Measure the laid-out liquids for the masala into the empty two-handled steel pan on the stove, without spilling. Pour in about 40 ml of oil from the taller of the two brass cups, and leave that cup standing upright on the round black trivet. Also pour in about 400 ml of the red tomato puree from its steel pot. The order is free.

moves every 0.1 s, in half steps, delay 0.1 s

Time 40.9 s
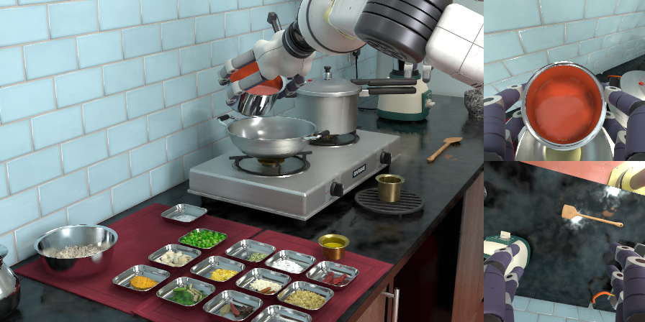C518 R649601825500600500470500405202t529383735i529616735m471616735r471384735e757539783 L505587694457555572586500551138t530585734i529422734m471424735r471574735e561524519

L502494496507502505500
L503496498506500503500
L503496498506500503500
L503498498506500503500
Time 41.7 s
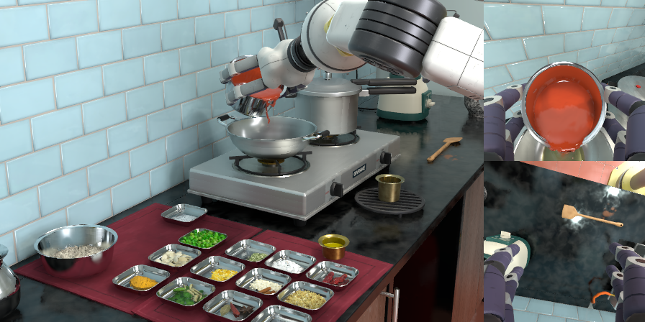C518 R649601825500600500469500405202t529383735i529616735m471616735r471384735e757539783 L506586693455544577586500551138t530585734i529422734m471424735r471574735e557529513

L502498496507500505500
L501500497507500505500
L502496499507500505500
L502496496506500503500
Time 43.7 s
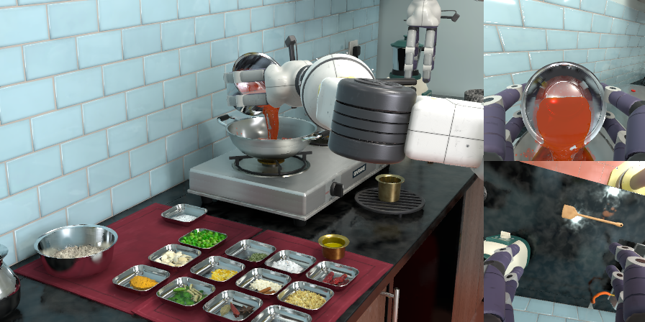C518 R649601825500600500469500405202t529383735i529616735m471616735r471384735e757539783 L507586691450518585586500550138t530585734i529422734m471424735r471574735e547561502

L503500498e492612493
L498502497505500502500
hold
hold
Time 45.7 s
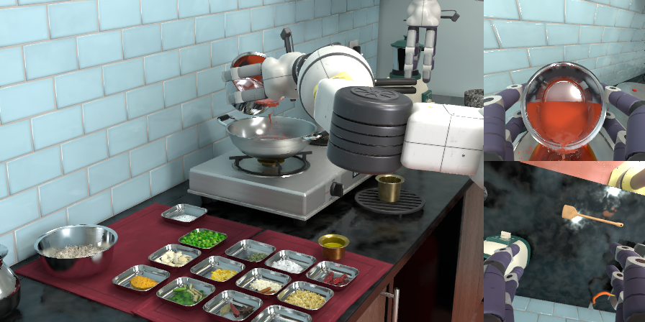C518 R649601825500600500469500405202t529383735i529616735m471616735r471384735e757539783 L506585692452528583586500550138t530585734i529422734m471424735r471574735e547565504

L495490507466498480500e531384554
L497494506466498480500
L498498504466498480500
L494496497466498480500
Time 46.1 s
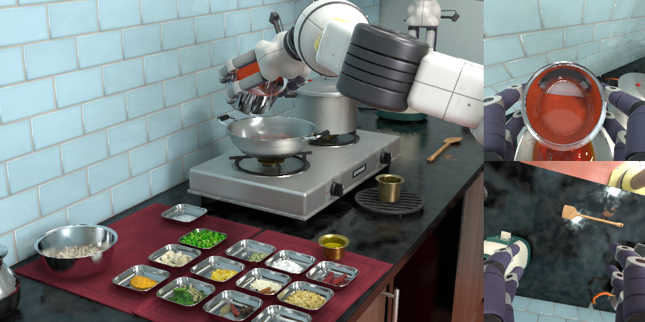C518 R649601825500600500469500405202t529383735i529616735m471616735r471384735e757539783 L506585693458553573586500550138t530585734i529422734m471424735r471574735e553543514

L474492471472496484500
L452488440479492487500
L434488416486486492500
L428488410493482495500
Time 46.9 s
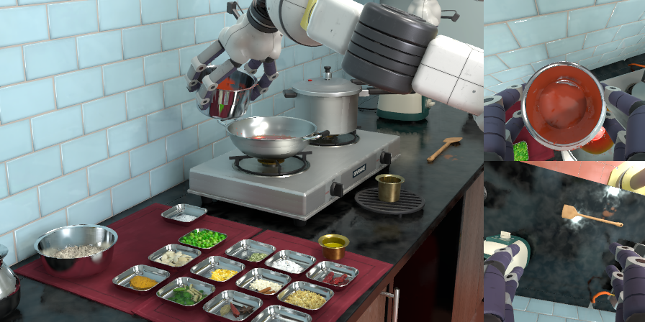C518 R649601825500600500469500405202t529383735i529616735m471616735r471384735e757539783 L484583667460577550578499563138t530585734i529422734m471424735r471574735e555536514

L431494415494480497500
L430496413494476497500
L434498416495474496500
L434500416495472496500
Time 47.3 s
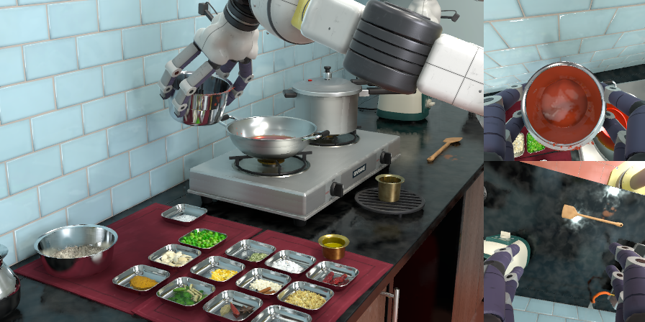C518 R649601825500600500469500405202t529383735i529616735m471616735r471384735e757539783 L471583650457579543570499572138t530585734i529422734m471424735r471574735e555534508

L431506415494468494500
L434514420493468495500
L439530424493466495500
L445548432493464495500e502502515
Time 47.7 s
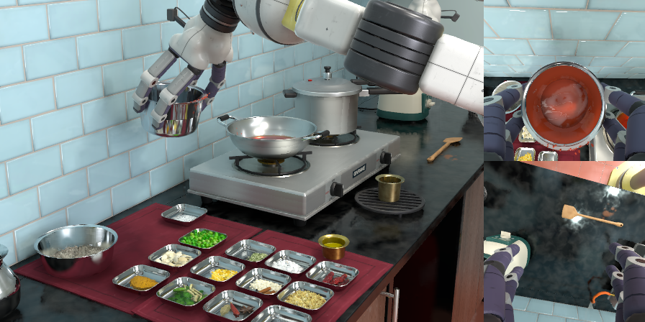C518 R649601825500600500469500405202t529383735i529616735m471616735r471384735e757539783 L455585630453583529551499586138t530585734i529422734m471424735r471574735e555534505

L454564443495462496500
L466574460495462496500
L474584471496462498500
L478596478496460498500
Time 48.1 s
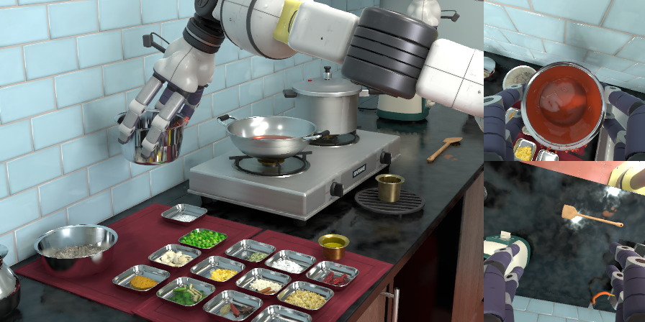C518 R649601825500600500470500405202t529383735i529616735m471616735r471384735e757539783 L446599618451586514526498597138t530585734i529422734m471424735r471574735e554537509

L484602484496462498500
L489596488495464496500
L493584492496470498500
L494572494497476499500
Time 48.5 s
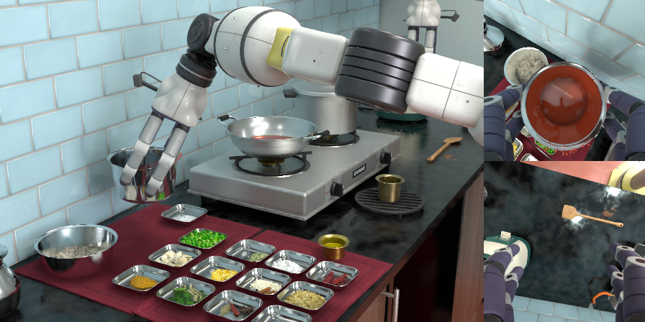C518 R649601825500600500469500405202t529383735i529616735m471616735r471384735e757539783 L442620614453588499498500600138t530585734i529422734m471424735r471574735e553545518

L494570494499486498500
L494570494
L498560497
L502550499
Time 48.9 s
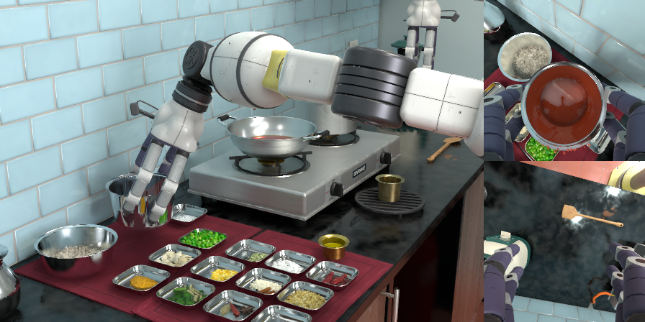C518 R649601825500600500470500405202t529383735i529616735m471616735r471384735e757539783 L441635612454589495489500599138t530585734i529422734m471424735r471574735e552553524

L503538501
L503530501
L502520499
L503510501
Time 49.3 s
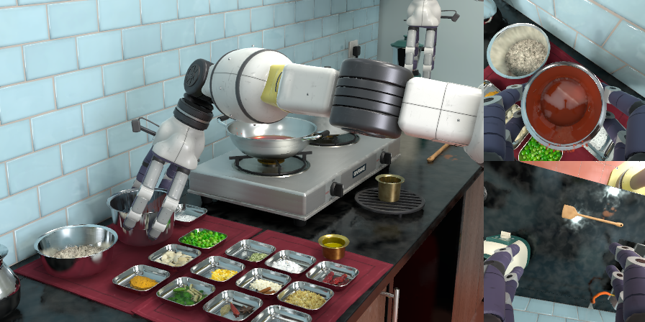C518 R649601825500600500469500405202t529383735i529616735m471616735r471384735e757539783 L441643612454589495489500599138t530585734i529422734m471424735r471574735e551558523

hold
hold
L500500500
hold
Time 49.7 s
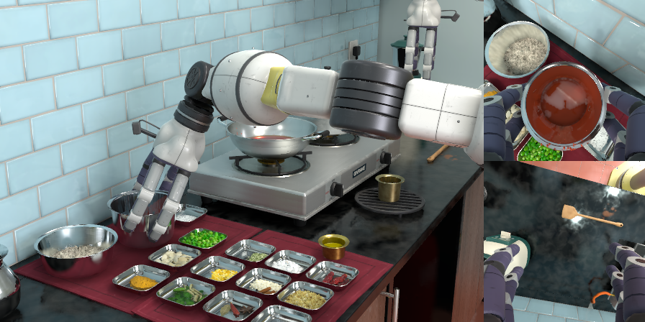C518 R649601825500600500470500405202t529383735i529616735m471616735r471384735e757539783 L441644612454589495490500599138t530585734i529422734m471424735r471574735e551558523

L500502500t500485501i500521500m500520499r500482499
Lt500495500i500507500m500507500r500494500
L500502500t500501500i500499500m500499500r500501500
Lt500503500i500497500m500497500r500503500
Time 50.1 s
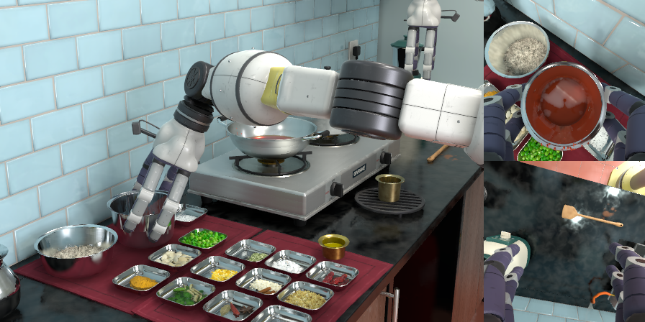C518 R649601825500600500469500405202t529383735i529616735m471616735r471384735e757539783 L441644612454589495490500599140t530586734i529421734m471423734r471575735e551558523

Lt500505500i500496500m500496500r500505500
Lt500513500i500484500m500481500r500522500
Lt499524500i500471500m500472500r500528500
Lt499516500i500479500m500477500r500523499
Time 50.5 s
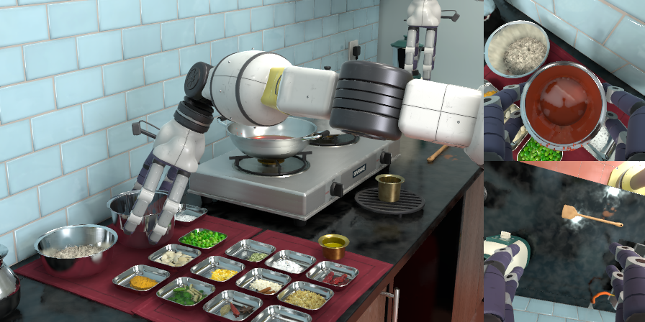C518 R649601825500600500469500405202t529383735i529616735m471616735r471384735e757539783 L441645612454589495490500599162t530597734i529409735m471411735r471589735e551558523

Lt499504500i500491499m500489499
Lm500498500
Li500501500r500501500
Lt500499500
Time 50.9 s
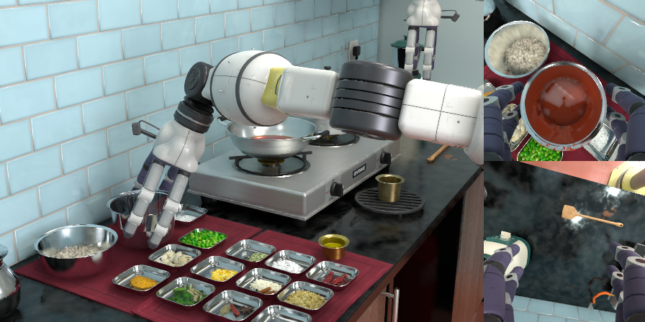C518 R649601825500600500469500405202t529383735i529616735m471616735r471384735e757539783 L441645612454589495490500599187t529607734i529394734m471394735r471605734e551558523

hold
hold
hold
L500492500
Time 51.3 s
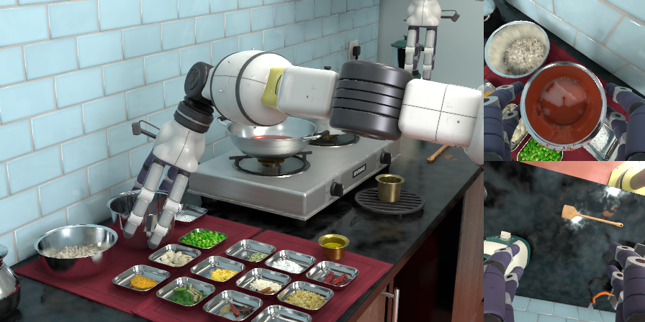C518 R649601825500600500469500405202t529383735i529616735m471616735r471384735e757539783 L441645612454589495490500599186t529606734i529394734m471394735r471606734e551558523

L503480501
L507460501
L510444501
L513430502
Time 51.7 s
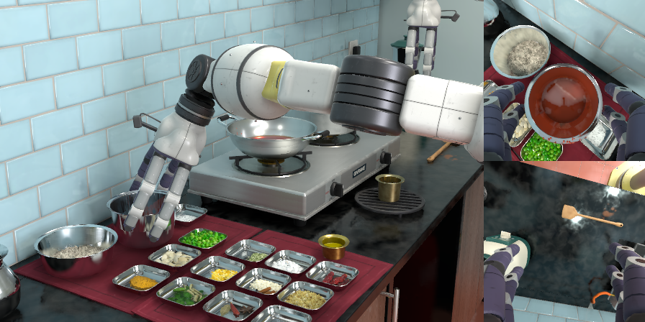C518 R649601825500600500469500405202t529383735i529616735m471616735r471384735e757539783 L442639612454588495490500599186t529606734i529394734m471394735r471606734e551556522

L515422503500500500500e510452497
L519420501
L522416502
L527420503
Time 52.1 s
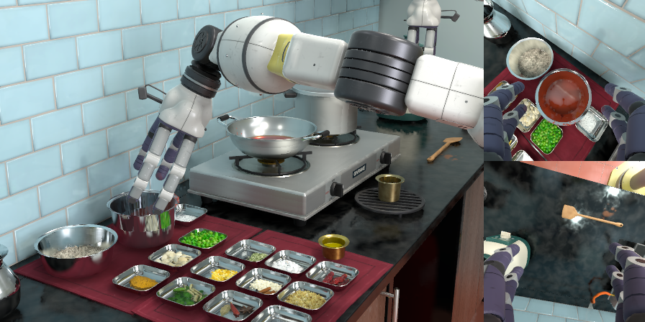C518 R649601825500600500469500405202t529383735i529616735m471616735r471384735e757539783 L445623613453588495490500599186t529606734i529394734m471394735r471606734e553547520

L530422504
L531424503
L530428504
L525438504
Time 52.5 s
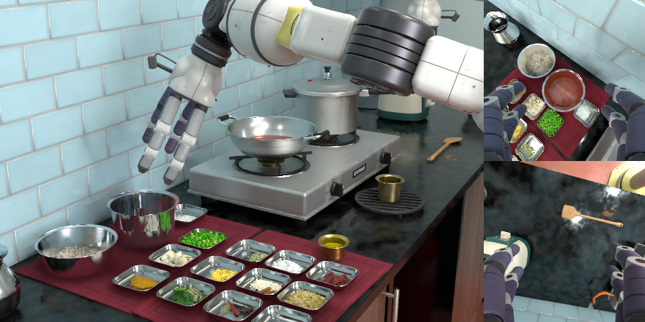C518 R649601825500600500469500405202t529383735i529616735m471616735r471384735e757539783 L452606613453588496490500599186t529606734i529394734m471394735r471606734e555538518

L521450504
L514468501
L510482501
L504492500
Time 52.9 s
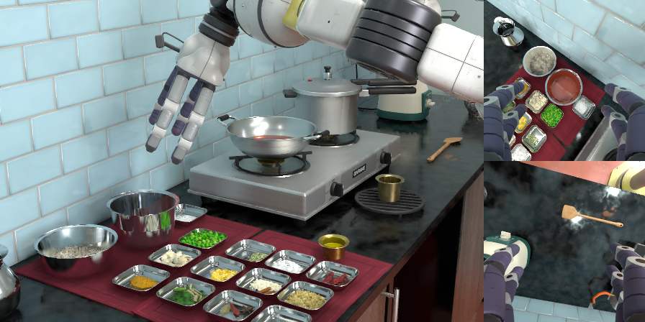C518 R649601825500600500469500405202t529383735i529616735m471616735r471384735e757539783 L455597614453588495490500599186t529606734i529394734m471394735r471606734e557532518

hold
hold
hold
hold
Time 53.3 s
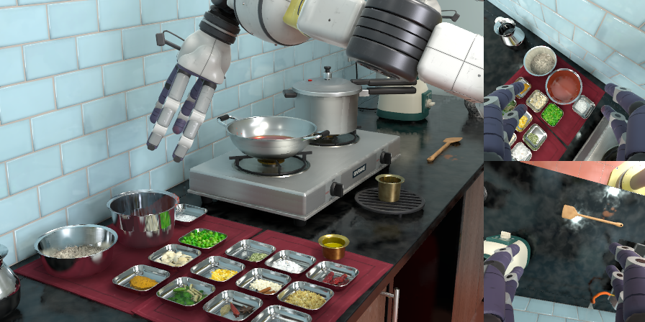C518 R649601825500600500469500405202t529383735i529616735m471616735r471384735e757539783 L456596614454588495490500599186t529606734i529394734m471394735r471606734e557532518

hold
hold
hold
hold
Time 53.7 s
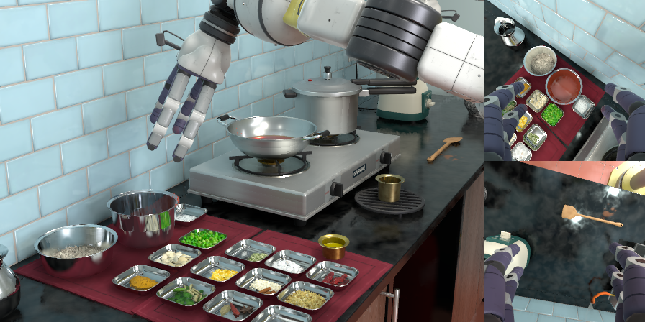C518 R649601825500600500469500405202t529383735i529616735m471616735r471384735e757539783 L456596614454588495490500599186t529606734i529394734m471394735r471606734e557532518

hold
hold
hold
hold
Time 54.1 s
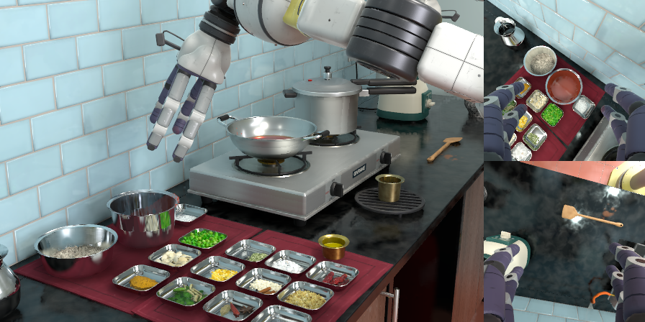C518 R649601825500600500469500405202t529383735i529616735m471616735r471384735e757539783 L456596614454588495490500599186t529606734i529394734m471394735r471606734e557532518

hold
hold
hold
hold
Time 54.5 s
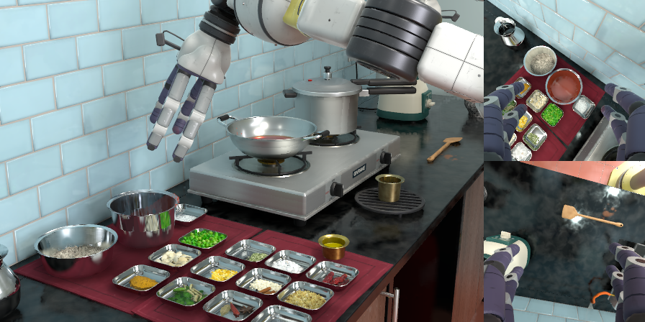C518 R649601825500600500469500405202t529383735i529616735m471616735r471384735e757539783 L456596614454588495490500599186t529606734i529394734m471394735r471606734e557532518

done
